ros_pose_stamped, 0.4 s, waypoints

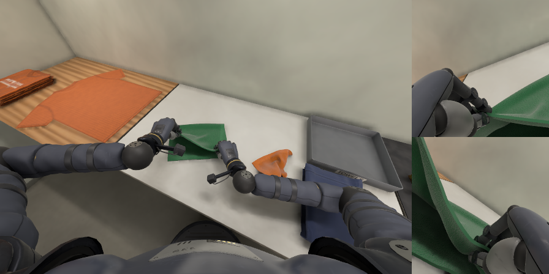R 475 -52 30, 53 25 -81, 82 9 57, 0, tips 17 41 125, 22 53 127, 2 48 125, -12 47 122, -28 49 110. L 482 114 140, 43 -21 -88, -89 4 -45, 0, tips 15 -44 124, 23 -53 127, 4 -43 123, -13 -47 122, -28 -49 109. Base. Head 0 52. Camera 126 0 567, 62 0 -78, 0 -100 0
right_pose: {position: {x: 0.4750, y: -0.0519, z: 0.0296}, orientation: {x: 0.612, y: 0.728, z: 0.279, w: 0.131}}
right_gripper: {position: 0.0000}
right_thumb: {thumb_x: 0.0169, thumb_y: 0.0408, thumb_z: 0.1249}
right_index: {index_x: 0.0222, index_y: 0.0533, index_z: 0.1266}
right_middle: {middle_x: 0.0020, middle_y: 0.0483, middle_z: 0.1250}
right_ring: {ring_x: -0.0125, ring_y: 0.0473, ring_z: 0.1219}
right_little: {little_x: -0.0279, little_y: 0.0489, little_z: 0.1096}
left_pose: {position: {x: 0.4823, y: 0.1137, z: 0.1403}, orientation: {x: -0.653, y: 0.715, z: -0.229, w: 0.093}}
left_gripper: {position: 0.0000}
left_thumb: {thumb_x: 0.0145, thumb_y: -0.0443, thumb_z: 0.1240}
left_index: {index_x: 0.0226, index_y: -0.0534, index_z: 0.1266}
left_middle: {middle_x: 0.0038, middle_y: -0.0428, middle_z: 0.1228}
left_ring: {ring_x: -0.0126, ring_y: -0.0474, ring_z: 0.1220}
left_little: {little_x: -0.0278, little_y: -0.0491, little_z: 0.1093}
base: {forward: 0.0000, left: 0.0000, turn_left: 0.000}
head: {pan: 0.000, tilt: 0.901}

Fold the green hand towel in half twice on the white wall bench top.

right_pose: {position: {x: 0.4882, y: -0.0654, z: 0.0862}, orientation: {x: 0.598, y: 0.754, z: 0.247, w: 0.112}}
right_gripper: {position: 0.0002}
right_thumb: {thumb_x: 0.0199, thumb_y: 0.0778, thumb_z: 0.1043}
right_index: {index_x: 0.0182, index_y: 0.0283, index_z: 0.1146}
right_middle: {middle_x: 0.0054, middle_y: 0.0392, middle_z: 0.1195}
right_ring: {ring_x: -0.0125, ring_y: 0.0474, ring_z: 0.1220}
left_pose: {position: {x: 0.4857, y: 0.1247, z: 0.1540}, orientation: {x: -0.649, y: 0.718, z: -0.227, w: 0.111}}
left_gripper: {position: 0.0005}
left_thumb: {thumb_x: 0.0199, thumb_y: -0.0791, thumb_z: 0.1036}
left_index: {index_x: 0.0185, index_y: -0.0297, index_z: 0.1155}
left_middle: {middle_x: 0.0049, middle_y: -0.0375, middle_z: 0.1190}
left_ring: {ring_x: -0.0126, ring_y: -0.0473, ring_z: 0.1220}
left_little: {little_x: -0.0275, little_y: -0.0494, little_z: 0.1092}
